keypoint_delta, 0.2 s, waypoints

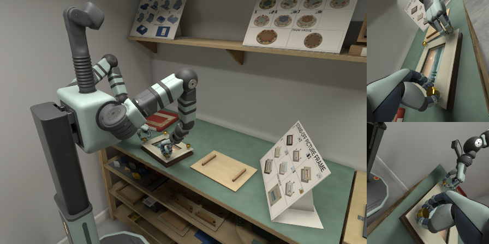R -92 688 1025, 0 100 0, -75 0 66, 18, tips 13 25 104, 20 55 105, 5 55 105, -8 36 47. L -237 682 1186, -1 100 1, -99 0 -14, 18, tips 13 -25 104, 20 -55 105, 5 -56 105, -8 -36 47. Base. Camera 1617, 0 43 90, 100 1 0

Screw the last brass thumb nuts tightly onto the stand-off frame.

R500501501490499509512499490t501517495i499492498m500492497r500499500 L500503500515500502485500498t501484495i499506498m500507498r500500500 B500500500
